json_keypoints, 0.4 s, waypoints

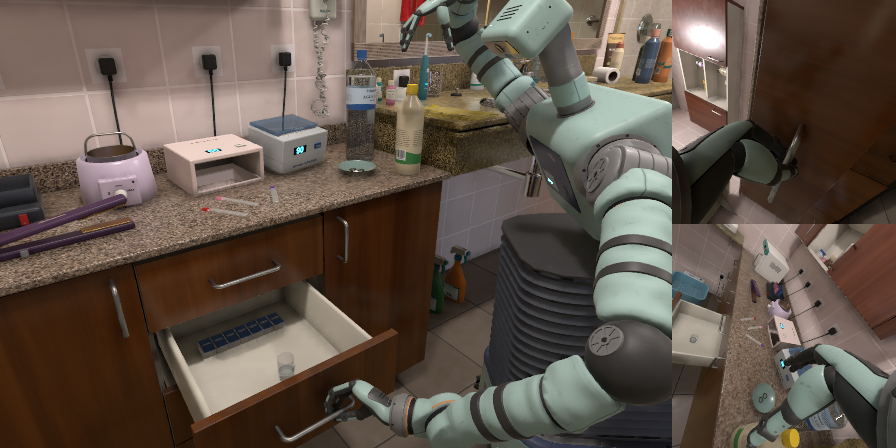R 457 -127 646, 0 0 -100, 100 0 0, 81, tips 13 -10 103, 18 89 104, 3 90 105. L 615 350 56, 72 -2 -69, -60 47 -64, 0, tips 13 -34 105, 18 -43 105, 4 -50 105. Camera 561 899 673, 9 -91 -41, -100 -10 -1
{"right": {"points": [457.0, -126.5, 766.0, 406.4, -126.7, 646.2, 507.0, -126.7, 645.9], "thumb": [12.6, -10.3, 103.3], "index": [17.8, 89.0, 104.3], "middle": [3.4, 89.6, 105.3]}, "left": {"points": [528.7, 352.1, 138.5, 609.4, 354.2, 49.1, 621.4, 344.8, 62.1], "thumb": [12.8, -33.9, 104.5], "index": [17.7, -42.9, 104.8], "middle": [3.5, -50.2, 105.2]}}

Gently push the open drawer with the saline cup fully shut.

{"right": {"points": [456.7, -126.4, 766.2, 406.3, -126.5, 646.2, 506.9, -126.4, 646.1]}, "left": {"points": [539.2, 339.7, 139.4, 620.0, 341.9, 50.1, 632.0, 332.5, 63.0], "thumb": [15.4, -56.9, 94.3], "index": [16.1, -31.5, 98.8], "middle": [3.5, -42.2, 102.2]}}
